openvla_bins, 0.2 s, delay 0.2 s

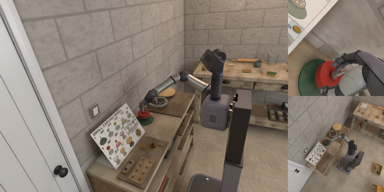R 1 120 1511, 11 87 48, -73 -26 63, 46, tips 13 10 105, 20 68 105, 5 69 105, -9 34 55. Base. Camera 976, -11 -88 -47

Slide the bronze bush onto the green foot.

135 154 100 125 105 117 145 128 128 128 128 128 128 128 128 128 128 128 128 128 128 128
